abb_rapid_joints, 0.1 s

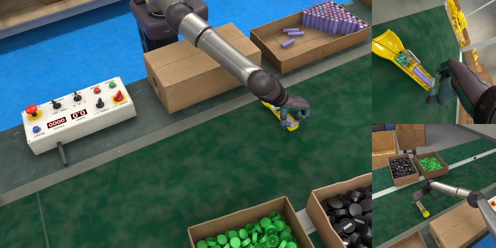R joints 9 80 50 36 -12 53 -98, 779 168 24, 34 1 -94, -3 100 0, 19, tips 16 20 106, 18 64 108, 6 43 69, -10 41 60, -22 40 55. Torso joints 592. Camera 1391 -418 971, -63 21 -75, 42 90 -10
MoveAbsJ [9.2,80.4,49.6,36.0,-11.8,52.9,-97.7], vmax, fine, tool0;
g_MoveTo 18.9;
Set_thumb [16.4,19.7,106.5];
Set_index [17.9,63.6,108.1];
Set_middle [6.4,43.5,68.6];
Set_ring [-9.9,41.5,60.5];
Set_little [-21.7,40.5,55.2];
Set_torso [592.5];

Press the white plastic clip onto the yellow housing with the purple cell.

MoveAbsJ [9.2,80.8,49.6,36.0,-11.8,52.5,-98.0], vmax, fine, tool0;
g_MoveTo 16.3;
Set_thumb [16.0,20.9,105.6];
Set_index [18.5,59.9,106.3];
Set_middle [6.4,43.4,69.0];
Set_ring [-9.9,41.6,60.2];
Set_little [-21.4,40.5,55.2];
